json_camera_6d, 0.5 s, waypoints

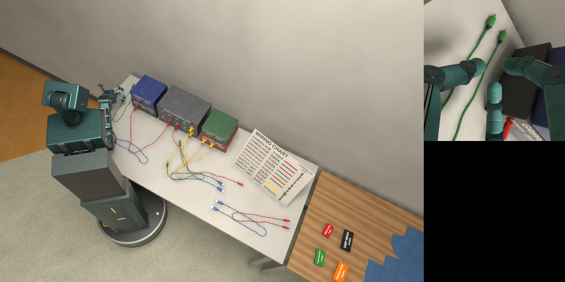R -617 -326 1891, 40 -37 84, 91 4 -42, 25, tips 0 -21 153, 18 11 152, -18 10 153. Base. Camera 2449, 8 -46 -88
{"arm": {"position": [-0.617, -0.326, 1.891], "rotation": [-0.118, -0.930, -0.348, 0.907, 0.041, -0.419], "gripper": 0.025, "thumb": [0.000, -0.021, 0.153], "index": [0.018, 0.011, 0.152], "middle": [-0.018, 0.010, 0.153]}, "base": [0.000, 0.000, 0.000]}

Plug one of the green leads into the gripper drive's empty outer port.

{"arm": {"position": [-0.588, -0.394, 1.974], "rotation": [-0.094, -0.940, -0.327, 0.908, 0.053, -0.416], "gripper": 0.025, "thumb": [0.000, -0.022, 0.153], "index": [0.018, 0.010, 0.153], "middle": [-0.019, 0.010, 0.153]}, "base": [0.000, 0.000, 0.000]}
